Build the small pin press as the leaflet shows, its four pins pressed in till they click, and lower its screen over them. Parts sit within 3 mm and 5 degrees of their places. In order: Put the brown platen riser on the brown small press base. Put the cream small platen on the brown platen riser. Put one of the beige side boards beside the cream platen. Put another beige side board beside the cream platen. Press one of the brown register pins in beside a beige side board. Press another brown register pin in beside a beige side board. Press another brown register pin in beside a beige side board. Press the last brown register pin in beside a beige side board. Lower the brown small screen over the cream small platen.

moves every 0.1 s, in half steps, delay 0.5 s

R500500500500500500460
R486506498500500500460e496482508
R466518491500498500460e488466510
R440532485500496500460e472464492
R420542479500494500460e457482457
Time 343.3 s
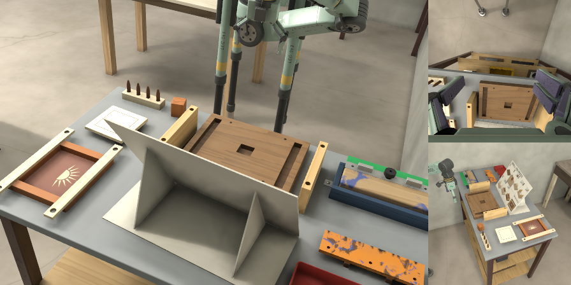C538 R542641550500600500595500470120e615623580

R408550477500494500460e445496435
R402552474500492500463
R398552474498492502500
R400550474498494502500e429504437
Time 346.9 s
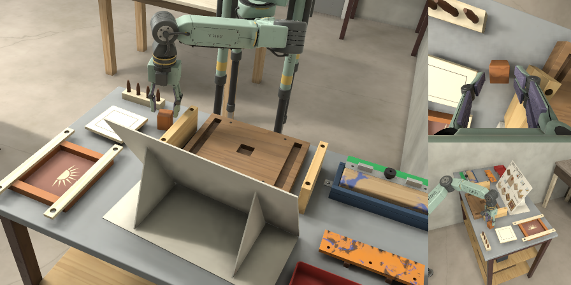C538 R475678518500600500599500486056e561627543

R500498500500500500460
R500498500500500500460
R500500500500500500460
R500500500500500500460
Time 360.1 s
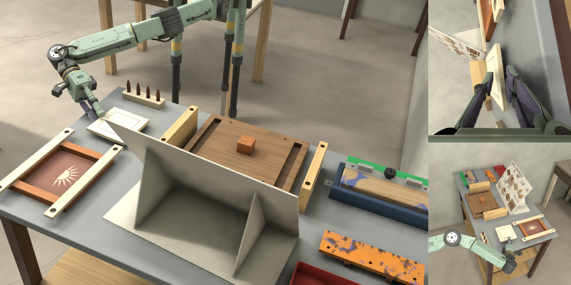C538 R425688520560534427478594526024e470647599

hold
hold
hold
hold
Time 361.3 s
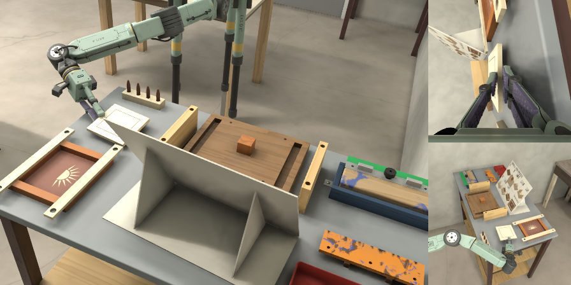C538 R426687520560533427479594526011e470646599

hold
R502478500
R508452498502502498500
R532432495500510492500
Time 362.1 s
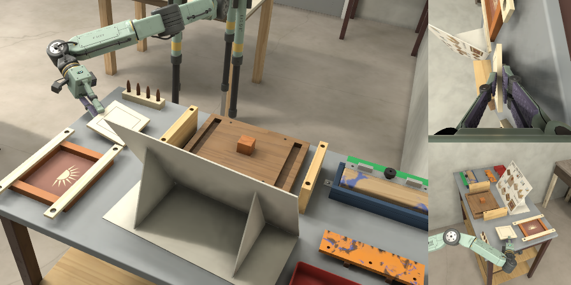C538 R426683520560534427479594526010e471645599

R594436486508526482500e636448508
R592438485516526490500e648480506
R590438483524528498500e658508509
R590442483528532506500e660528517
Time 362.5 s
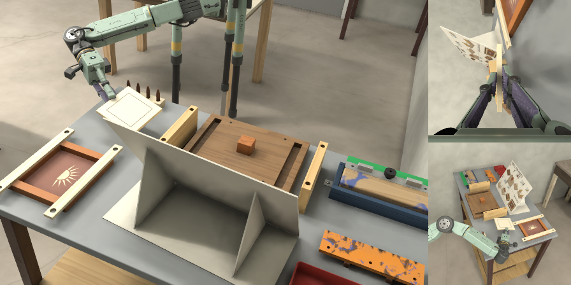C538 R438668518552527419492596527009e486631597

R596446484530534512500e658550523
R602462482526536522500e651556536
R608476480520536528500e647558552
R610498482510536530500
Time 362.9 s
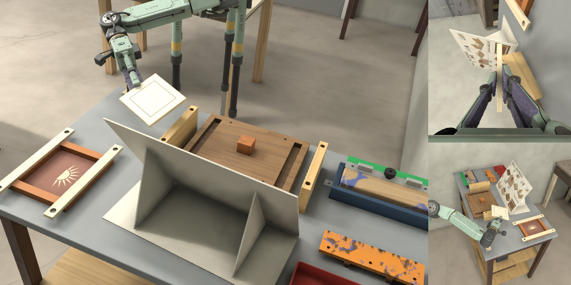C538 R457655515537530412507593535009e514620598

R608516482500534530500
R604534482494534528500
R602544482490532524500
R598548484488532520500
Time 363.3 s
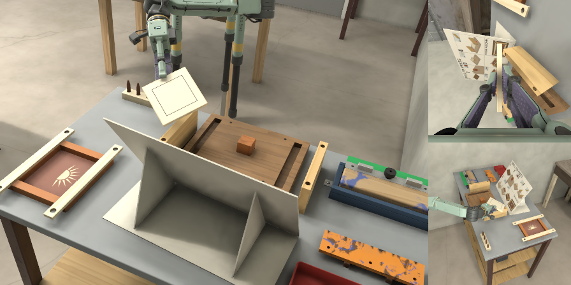C538 R477645512510550414507586551009e546628603

R596548486484534516500
R596546486480534510500
R594544486476534506500
R584538485472534506500
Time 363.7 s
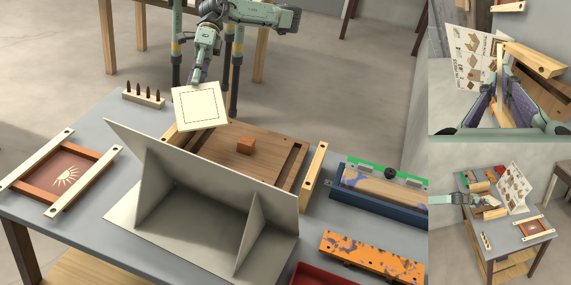C538 R499649508479549415503587549009e573644617

R580534485466534505500e470634508
R574534487464532505500e446632487
R562534491464528511500
R548532493470520514500
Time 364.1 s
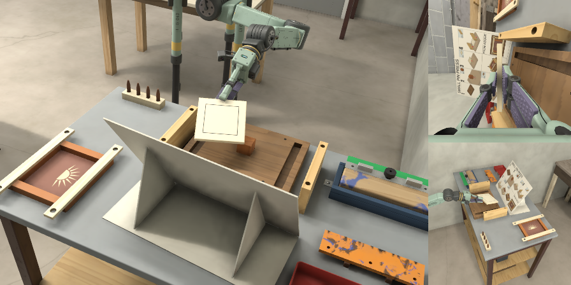C538 R519658506454535418505593537009e585664631

R530532496480512510500
R514530498488506506500
hold
hold
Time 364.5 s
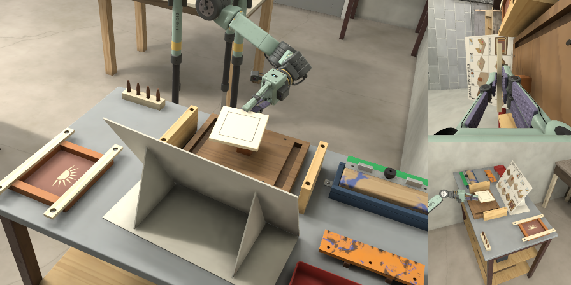C538 R535666503434515426506599514009e580689632

R498498500
hold
R500500502
R504498504
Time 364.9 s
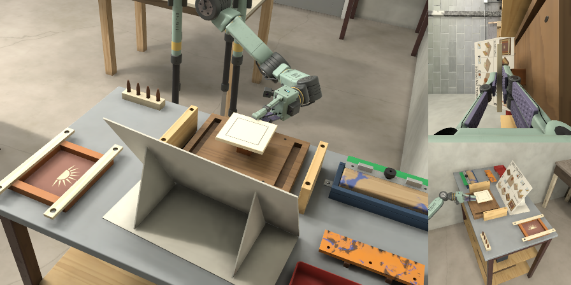C538 R541672502428500431500600500009e572700630

R504500506
R504504504
R500508502
R500510500
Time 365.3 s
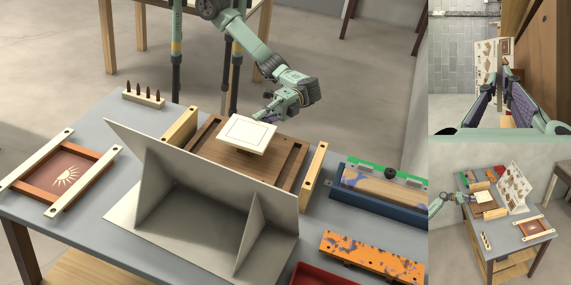C538 R541672502428500431500600500009e572700630

R500510500
R500512500
R500512500
R500512500
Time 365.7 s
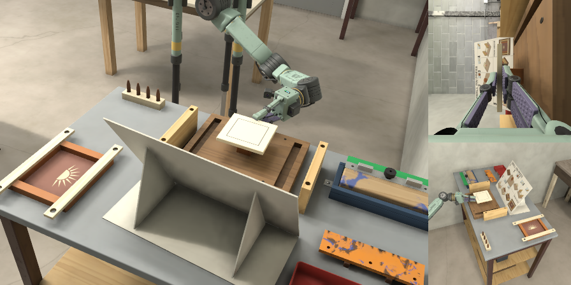C538 R541673503428500431500600500009e572701630

R500512500
R500512500
R500510500
hold
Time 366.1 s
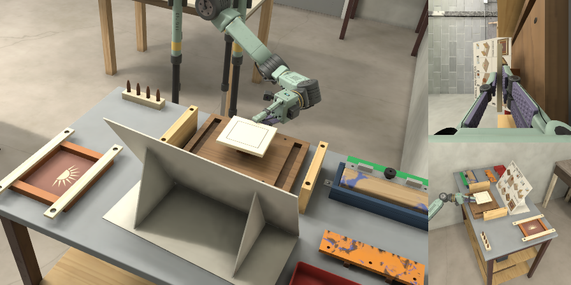C538 R541675503428500431500600500009e572702631

hold
R500502500500500498512
hold
hold
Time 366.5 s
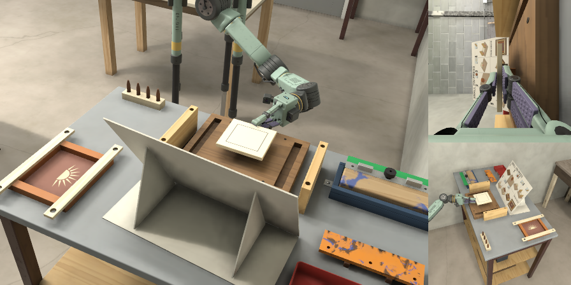C538 R541678503428500431500600501009e571703631

hold
hold
R514498512
R528496526
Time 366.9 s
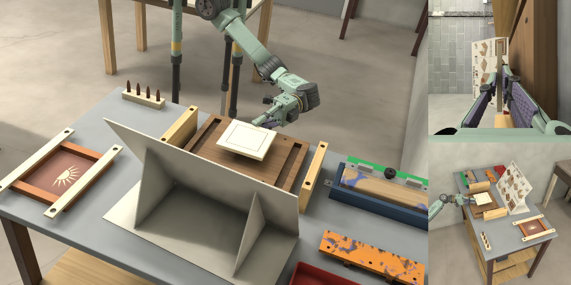C538 R541678503428500431500600500010e571704631

R532472531
R520442520
R508420508
R502414502
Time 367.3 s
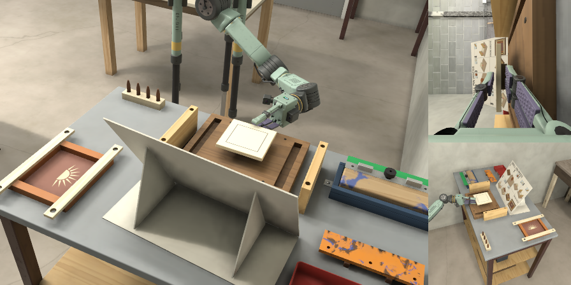C538 R541678503428501431501600500021e571703631

R500426500
R500444500
R500470500
R500488500
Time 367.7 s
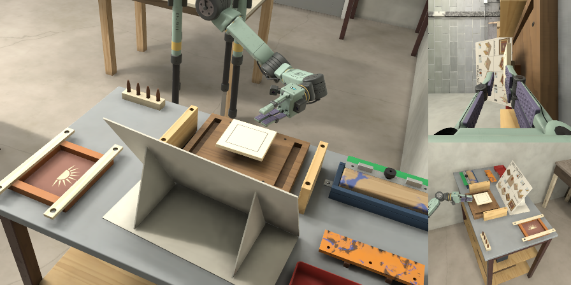C538 R547670508428500430501600500021e574702634

hold
hold
hold
B504499500
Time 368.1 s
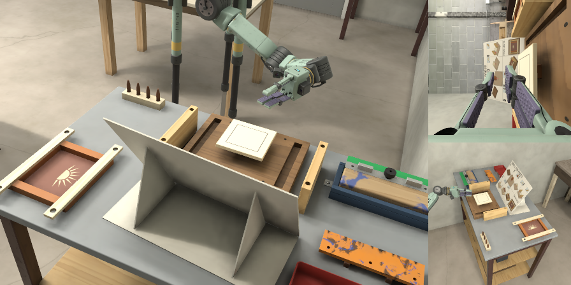C538 R547657508428501431501600500021e577694632

B514498500
B527497500
B540495500
B550494500
B559493500
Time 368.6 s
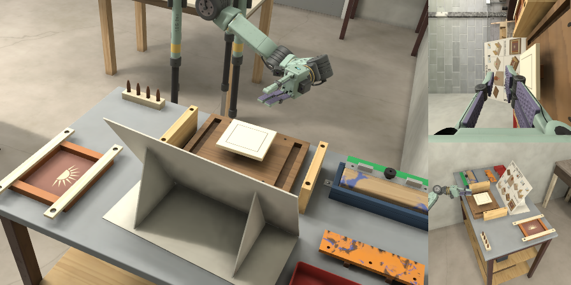C538 R547656508428500431501600500021e578693632

B565492500
B568492500
B569491500
B566492500
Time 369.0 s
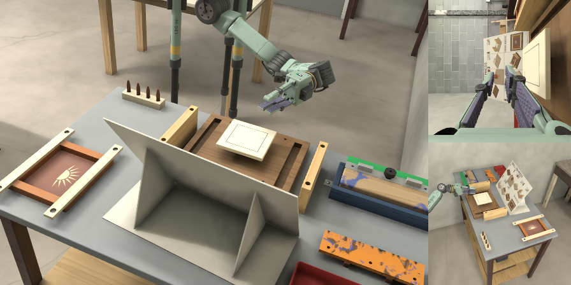C538 R547656497428500430501600500021e577693623

R500498502 B562492500
B556493499
B548494499
B538496500
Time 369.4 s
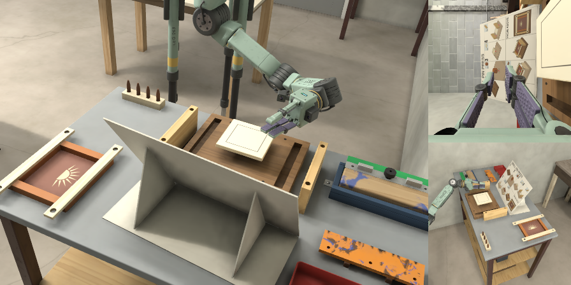C538 R545656469428501431501600500021e576693596

B526497500
B513498500
hold
hold
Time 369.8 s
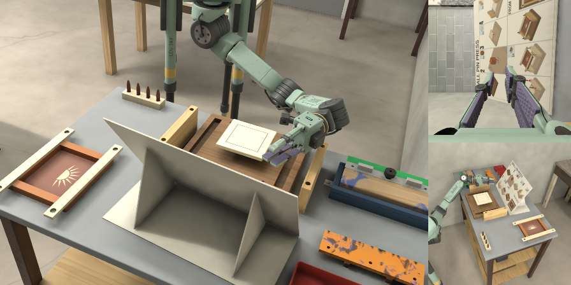C538 R544656444428501431501600500021e575693570

hold
hold
hold
hold
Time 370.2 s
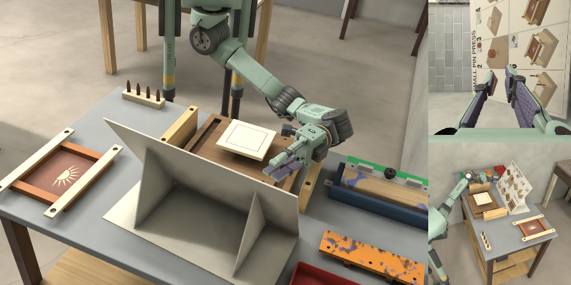C538 R544656434428501431501600500021e575693558

R506502504510492502518
R512504508520482504500
R522504514532472505500
R526506516540468507500
R530506518546462507500
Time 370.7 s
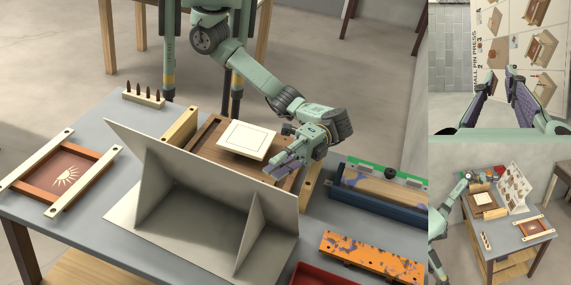C538 R544656435428501431501600500021e575693558

R528508518546460509500
R530508520546460509500
R530510520548462509500
R530508520548462509500
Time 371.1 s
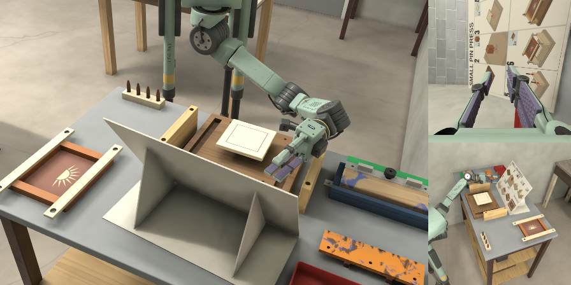C538 R546657436436508424498599513034e579692564

R528506520548460509500
R530506520548460509500
R528506520548460507500
R528508520548460507500
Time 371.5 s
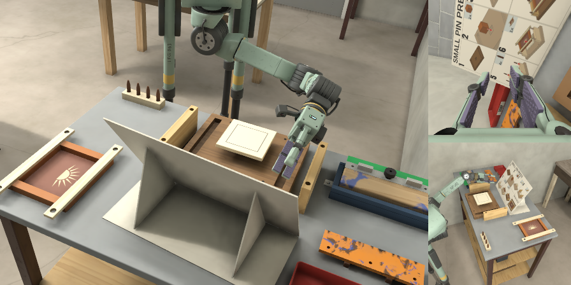C538 R552658440457531415485590541039e589676574

R528506522548460509500
R528506522546460509500
R528506522546460507500
R526506522548460507500
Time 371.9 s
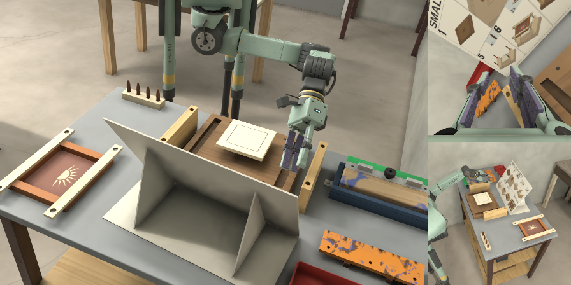C538 R558660444477557421465571561039e591657575

R526506522548460507500
R526506522548460509500
R526506522546462507500
R524504520542466507500
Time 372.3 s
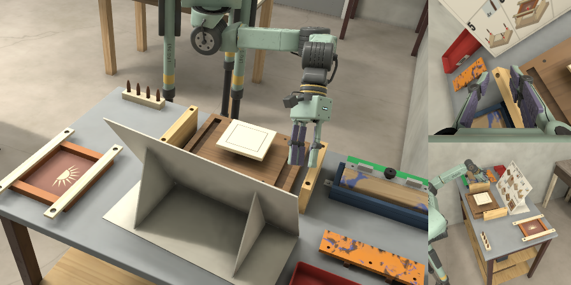C538 R564661449493580440443546568039e587641569

R520504518536470505500
R514504514528476504500
R510504510520482502500
R506502506512490500500
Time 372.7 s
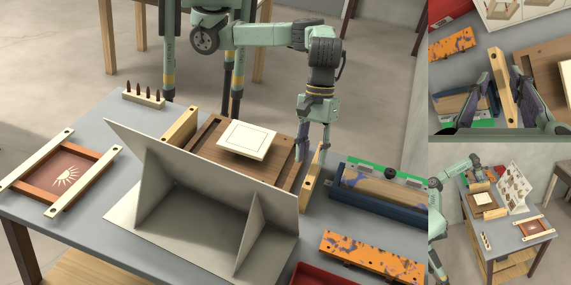C538 R569663454501595469422520560039e578632558

hold
hold
hold
hold
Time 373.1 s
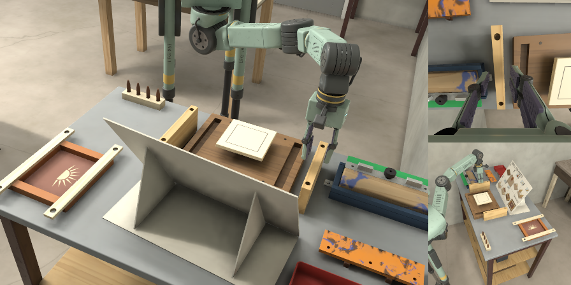C538 R573663457500600495410502545039e568629547

R502520498
R502542498
R502562500
R502564500
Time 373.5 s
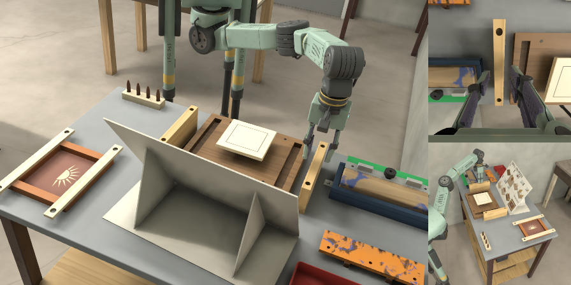C538 R574664458500600500409500541039e565629544

R500556500
R500540500
R498522500
R500508500
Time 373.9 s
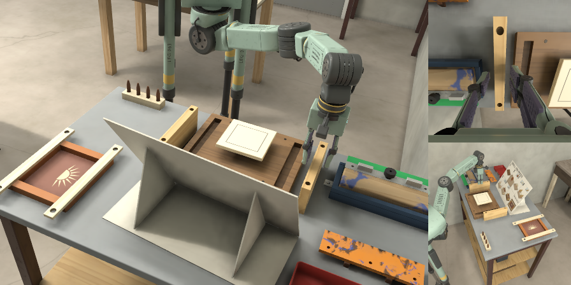C538 R574669458500600500409500541039e566631545

hold
R502500500500502500461
R500500500
hold
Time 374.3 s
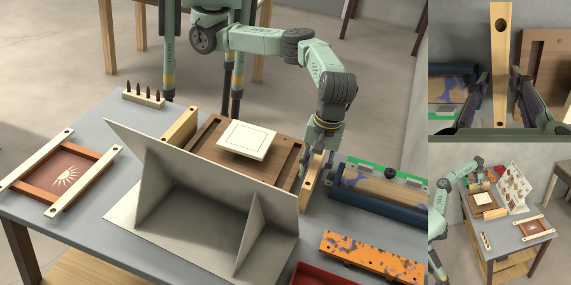C538 R574679458500600500409500541039e570636547

hold
hold
hold
hold
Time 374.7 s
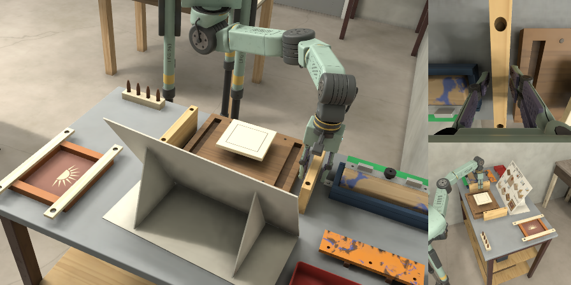C538 R574680458500600500409500541037e571636547

hold
hold
hold
R500478502
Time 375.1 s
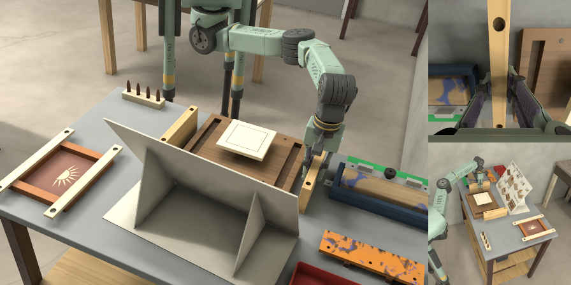C538 R574680458500600500409500541022e571636547

R496458506500500502500
R480442528500500508500
R461444549502498514500
R455460563502498518500
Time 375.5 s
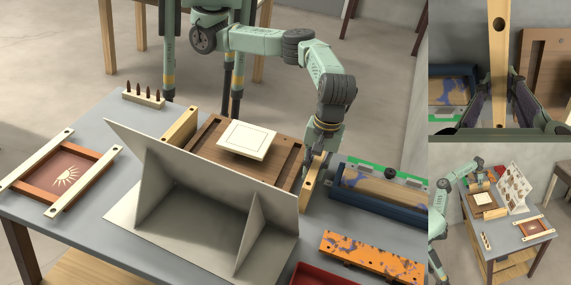C538 R574680458500600500409500541021e571636547

R455480561504500518500
R469504544504500514500e530520530
R482518524e520524516
R494518508502500504500e510518508
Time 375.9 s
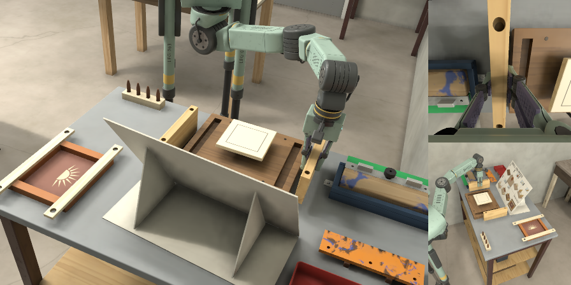C538 R571672462497600500409497541021e571633548

Re502504502
hold
hold
hold
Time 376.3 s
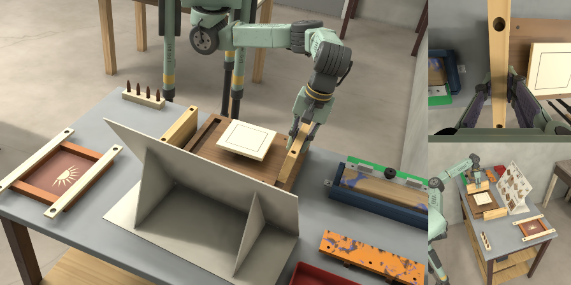C538 R564669472487599501409488541021e578633558

R498502500
R498506500498500498500
R500506500
R502504500
R502502500
R502502500
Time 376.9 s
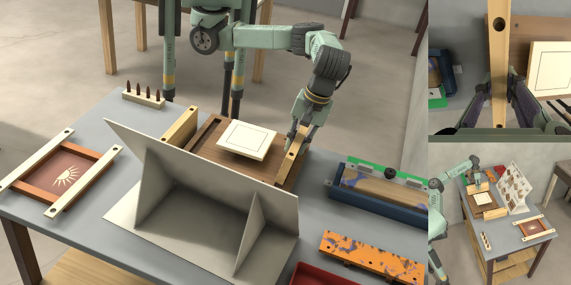C538 R563670473486599502410486541021e579635558

R500502500500500496500
R498500502498500492500
R496502504494500488500
R494502506492500488500
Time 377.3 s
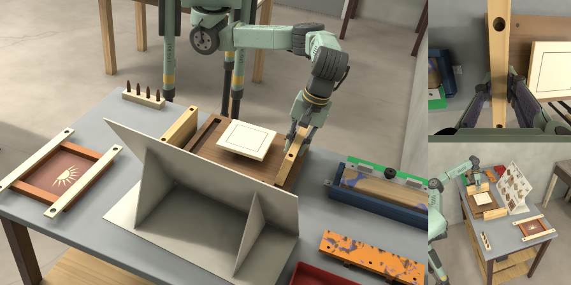C538 R563672473487599501410488541021e580636559

R494504506494500488500
R496504504496502490500
R496504502500500492500
R498504500502500494500
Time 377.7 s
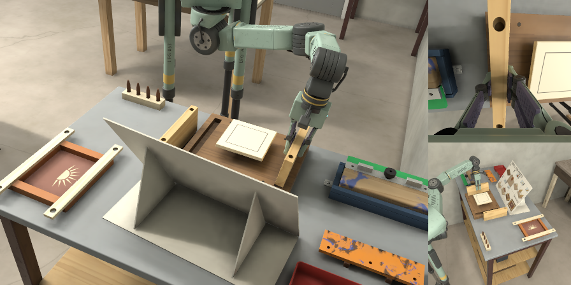C538 R563672473489599501409490541021e580635559

R498504498504500496500
R498504498504500498500
R498508498
R500510498502500498500
